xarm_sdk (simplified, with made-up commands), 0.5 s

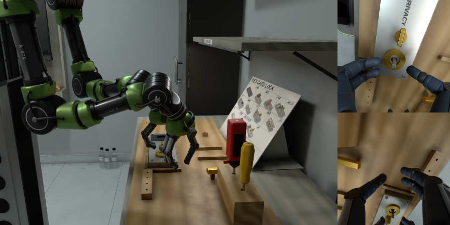R 515 -273 93, 0 0 -100, -91 -42 0, 28, tips 0 -23 145, 12 22 147, -12 22 146. L 467 -127 79, 0 1 -100, 99 14 0, 46, tips 0 32 129, 12 -31 131, -12 -31 131. Base. Camera 439 -1056 465, 5 96 -27, 100 -5 0
right.set_servo_cartesian([515.5, -272.6, 93.0, -180.0, 0.0, -65.2])
right.set_gripper_position(187)
right.move_thumb(0.0, -23.0, 145.4)
right.move_index(11.5, 21.9, 146.6)
right.move_middle(-11.5, 21.9, 146.5)
left.set_servo_cartesian([466.6, -126.7, 79.5, 179.9, -0.5, 98.0])
left.set_gripper_position(310)
left.move_thumb(0.0, 32.0, 129.4)
left.move_index(11.5, -31.0, 131.0)
left.move_middle(-11.5, -31.3, 131.0)
base.move(0.0, 0.0, 0.0)

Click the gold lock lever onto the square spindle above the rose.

right.set_servo_cartesian([591.0, -255.0, 113.2, -183.2, -2.6, -34.5])
right.set_gripper_position(227)
right.move_thumb(0.0, -26.0, 145.4)
right.move_index(11.5, 24.9, 146.6)
right.move_middle(-11.5, 24.9, 146.5)
left.set_servo_cartesian([485.3, -16.5, 84.1, 179.9, -0.5, 98.4])
left.set_gripper_position(312)
left.move_thumb(0.0, 31.4, 129.7)
left.move_index(11.5, -31.2, 131.0)
left.move_middle(-11.5, -31.2, 130.9)
base.move(0.0, 0.1, 0.0)
